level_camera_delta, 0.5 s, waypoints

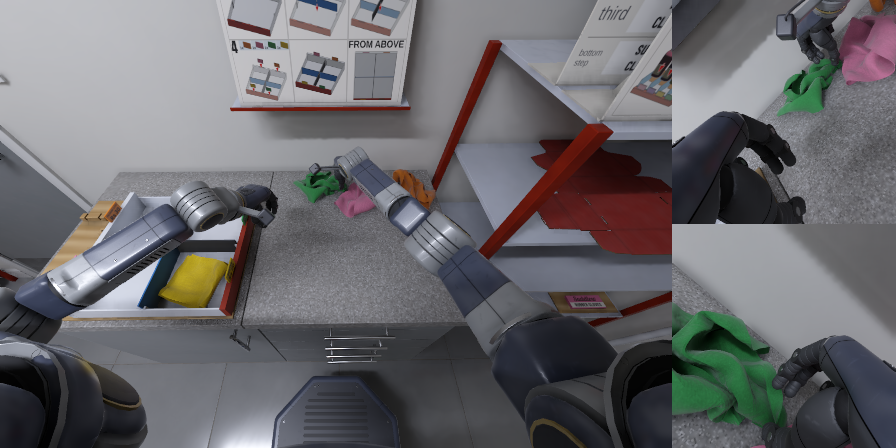R 15 592 648, -2 99 15, -12 -15 98, 32, tips 15 23 124, 24 70 126, 6 71 126, -10 40 66, -21 39 60. L -181 505 416, 4 99 14, -26 14 -96, 30, tips 15 -25 124, 24 -69 125, 6 -70 125, -10 -40 66, -22 -39 59. Base. Head 0 52. Camera 635, 0 79 61, 100 0 0

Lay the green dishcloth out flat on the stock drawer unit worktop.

R500514503498502500500t500500500i500500500m500500500r500500500l500500500 L500500500500500500501t500500500i500500500m500500500r500500500l501501500 B500500500
